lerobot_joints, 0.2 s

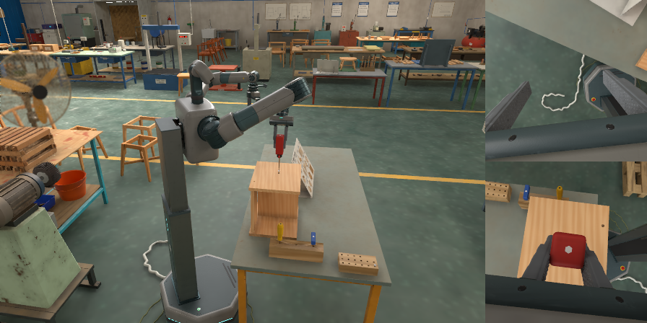R joints 121 20 -119 112 -56 94 20, 452 -168 491, -27 -43 -86, -83 55 -1, 42. L joints 111 64 -102 105 -79 95 40, 553 424 488, 0 0 -100, 0 -100 0, 128. Torso joints 888. Base. Camera -354 -1663 1220, 33 84 -44, 93 -37 -1
{"right_j1.pos": 121.5, "right_j2.pos": 20.1, "right_j3.pos": -118.9, "right_j4.pos": 111.8, "right_j5.pos": -55.9, "right_j6.pos": 93.6, "right_j7.pos": 20.5, "right_grip.pos": 33, "left_j1.pos": 111.4, "left_j2.pos": 64.5, "left_j3.pos": -101.9, "left_j4.pos": 104.8, "left_j5.pos": -79.4, "left_j6.pos": 94.7, "left_j7.pos": 40.0, "left_grip.pos": 100, "t1.pos": 888.1, "forward.pos": 0.0, "left.pos": 0.0, "turn_left.pos": 0.0}

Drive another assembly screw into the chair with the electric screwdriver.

{"right_j1.pos": 120.9, "right_j2.pos": 20.6, "right_j3.pos": -119.3, "right_j4.pos": 111.9, "right_j5.pos": -56.1, "right_j6.pos": 92.7, "right_j7.pos": 21.1, "right_grip.pos": 25, "left_j1.pos": 111.4, "left_j2.pos": 64.3, "left_j3.pos": -101.9, "left_j4.pos": 104.7, "left_j5.pos": -79.3, "left_j6.pos": 94.8, "left_j7.pos": 40.0, "left_grip.pos": 100, "t1.pos": 887.5, "forward.pos": 0.0, "left.pos": 0.0, "turn_left.pos": 0.0}
